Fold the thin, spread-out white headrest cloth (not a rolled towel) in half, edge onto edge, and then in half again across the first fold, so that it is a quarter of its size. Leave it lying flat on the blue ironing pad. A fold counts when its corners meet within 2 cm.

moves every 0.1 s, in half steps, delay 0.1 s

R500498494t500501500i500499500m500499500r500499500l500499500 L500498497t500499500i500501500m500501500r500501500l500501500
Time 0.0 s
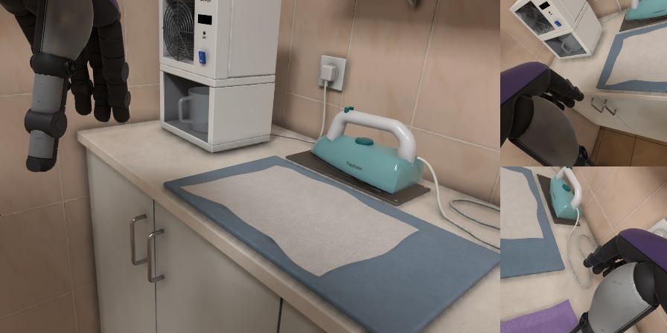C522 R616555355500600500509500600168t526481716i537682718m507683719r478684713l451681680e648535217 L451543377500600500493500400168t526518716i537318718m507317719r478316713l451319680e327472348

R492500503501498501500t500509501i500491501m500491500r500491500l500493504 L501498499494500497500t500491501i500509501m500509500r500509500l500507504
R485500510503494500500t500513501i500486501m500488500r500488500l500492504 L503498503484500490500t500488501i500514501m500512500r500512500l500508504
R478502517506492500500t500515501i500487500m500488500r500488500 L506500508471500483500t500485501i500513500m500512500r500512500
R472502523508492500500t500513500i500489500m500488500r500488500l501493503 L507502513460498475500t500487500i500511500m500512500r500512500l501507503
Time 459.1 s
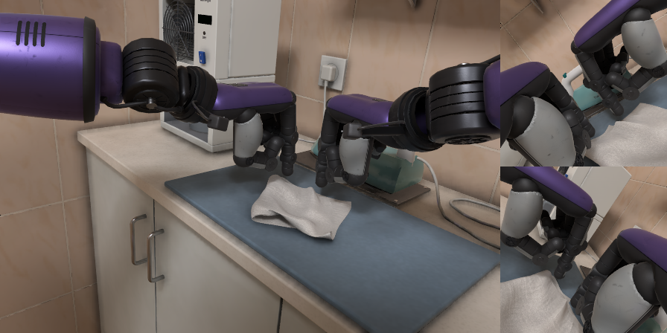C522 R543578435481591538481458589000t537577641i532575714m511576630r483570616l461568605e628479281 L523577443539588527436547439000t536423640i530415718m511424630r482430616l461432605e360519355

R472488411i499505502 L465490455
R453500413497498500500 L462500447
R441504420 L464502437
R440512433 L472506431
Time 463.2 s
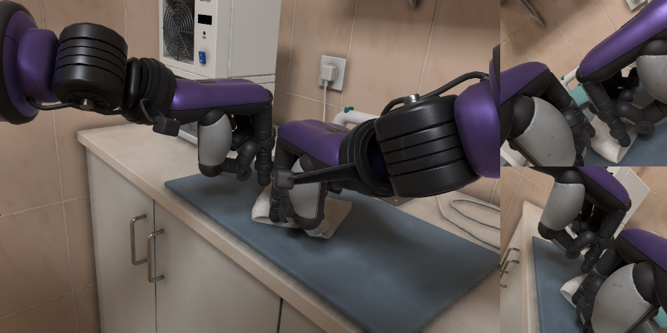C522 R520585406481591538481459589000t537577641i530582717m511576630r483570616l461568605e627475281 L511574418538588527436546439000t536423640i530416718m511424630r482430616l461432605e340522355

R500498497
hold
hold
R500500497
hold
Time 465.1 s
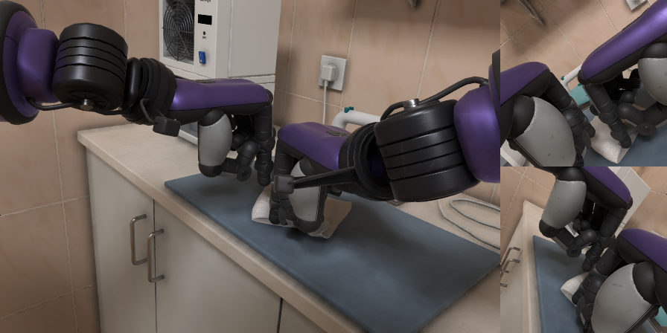C522 R520586406481591538481459589000t537577641i530583718m511576630r483570616l461568605e627476281 L511574418538588527436546439000t536423640i530416718m511424630r482430616l461432605e340522355

L524520481
L518532484
Ri499505502 L511538489
L503536494
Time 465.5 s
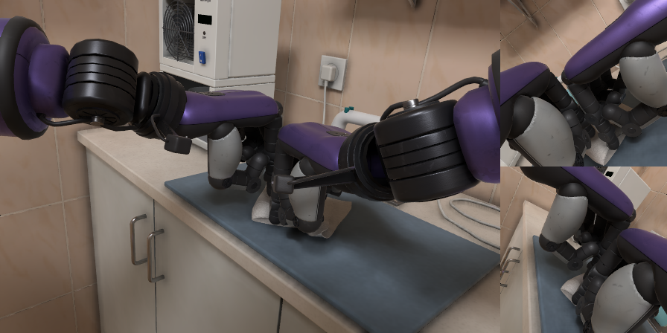C522 R520586406481591538481459589000t537577641i530582717m511576630r483570616l461568605e627476281 L516578415538588527436547439000t536423640i530416718m511424630r482430616l461432605e344526354

L500524497
L500512497
Ri500502501
Ri500501500
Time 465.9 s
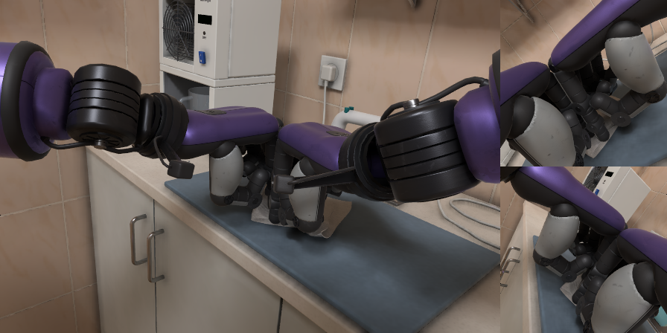C522 R520586406481591538481459589000t537577641i530584718m511576630r483570616l461568605e627476281 L516584415539588527436547439000t536423640i530416718m511424630r482430616l461432605e345531354

Ri499502501
hold
hold
Ri500501500
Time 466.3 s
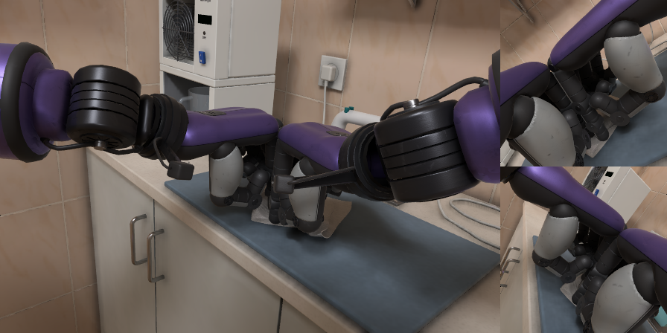C522 R520586406481591538481459589000t537577641i530584718m511576630r483570616l461568605e627476281 L516584415539588527436547439000t536423640i530416718m511424630r482430616l461432605e344531354

L500502497
hold
Ri499502501
hold
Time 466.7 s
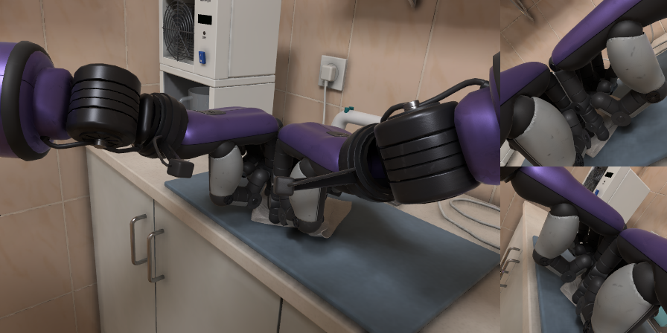C522 R520586406481590538481458589000t537577641i530584718m511576630r483570616l461568605e628476281 L516584415539588527436547439000t536423640i530416718m511424630r482430616l461432605e344531354

Ri499500500
Ri499503501
hold
Ri499502501
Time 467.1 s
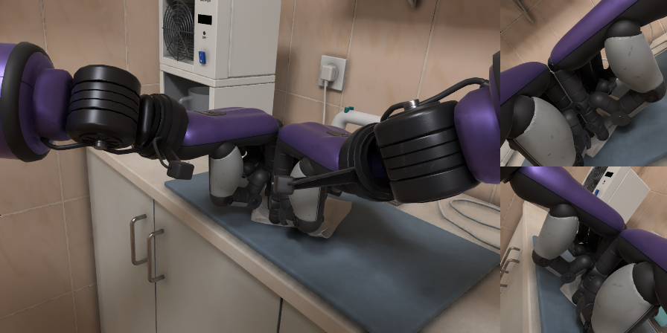C522 R520586406481591538481459589000t537577641i530584718m511576630r483570616l461568605e627476281 L516584415539588527436547439000t536423640i530416718m511424630r482430616l461432605e344531354

Ri499503501
hold
Ri500501500
Ri499502500 Li500501499
Ri500501500
Ri499505501 Li501503499
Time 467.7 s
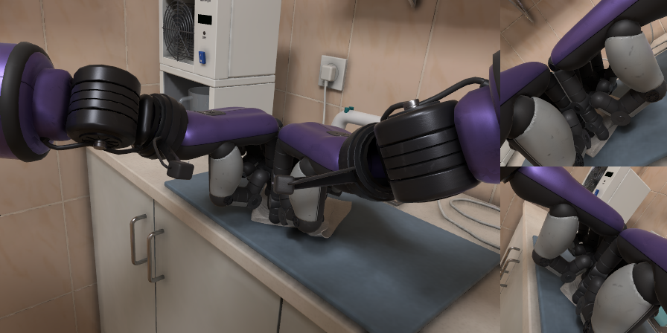C522 R520586406481591538481459589000t537577641i530584718m511576630r483570616l461568605e627476281 L516584415539588527436547439000t536423640i530416718m511424630r482430616l461432605e344531354

Ri499507502 Li499497501
L500502497
Ri499507502 Li500499500
R500502500i500496499 Li500499500
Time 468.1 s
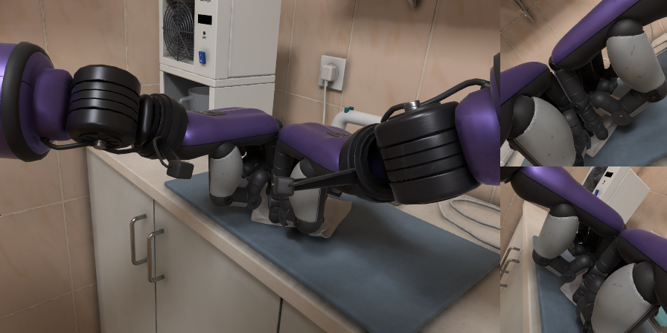C522 R520586406481590538481458589000t537577641i530586718m511576630r483570616l461568605e628476280 L516585415539588527436547439000t536423640i530414718m511424630r482430616l461432605e344531354

Ri499503501 Li500498500
Ri501492497 Li499497501
Ri501492497 Li501507498
Ri500497499 Li502510497
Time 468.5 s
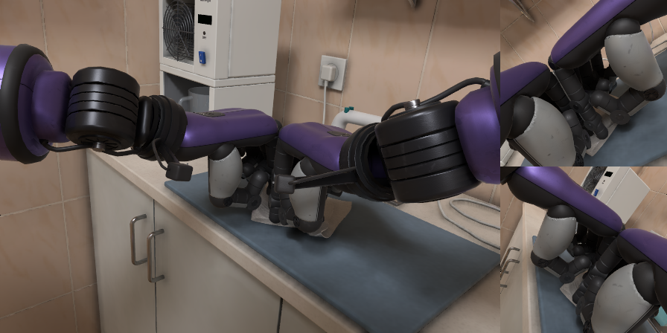C522 R520586406481591538481459589000t537577641i530584717m511576630r483570616l461568605e628476280 L516585415539588527436547439000t536423640i529412719m511424630r482430616l461432605e344532353

Ri501496498m499500501 Li502512496
Ri501494498 Li501506497
Ri501494498m500500501 Li501508497
Ri501493498m501500500 Li501508497
